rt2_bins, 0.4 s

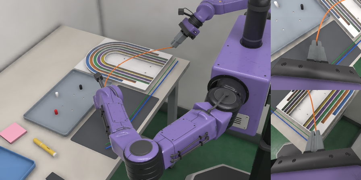R 413 -293 878, 52 47 -71, 67 -74 0, 2. L 518 168 877, 45 -54 -71, -76 -65 1, 3. Base. Camera -55 992 1816, 35 -66 -67, -90 -44 -4

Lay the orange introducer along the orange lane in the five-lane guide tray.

0 156 127 126 126 131 72 247 167 74 126 131 131 175 245 128 128 128
